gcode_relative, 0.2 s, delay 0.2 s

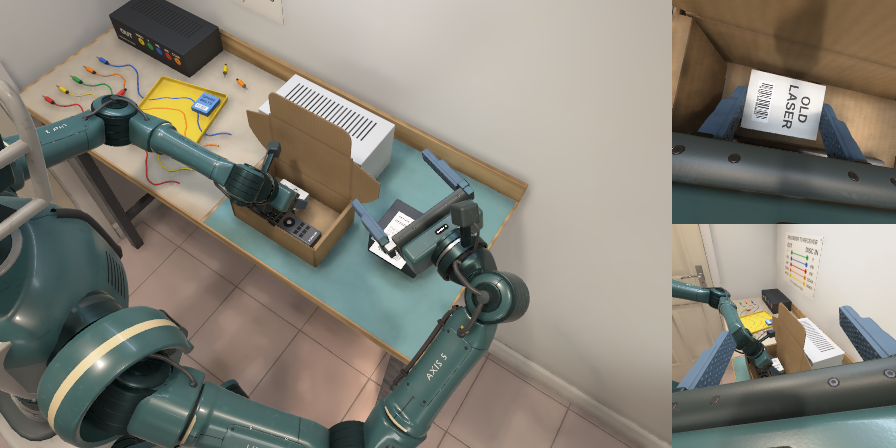R 471 -308 415, 27 96 -7, 93 -24 27, 110. L 531 2 22, 54 7 -84, 13 -99 0, 73. Base. Camera 95 -535 1002, 39 35 -85, 68 -74 1

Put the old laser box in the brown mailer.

T2 G91 G1 X0.0 Y0.0 Z0.0 A0.0 B0.0 C0.0 S83.4
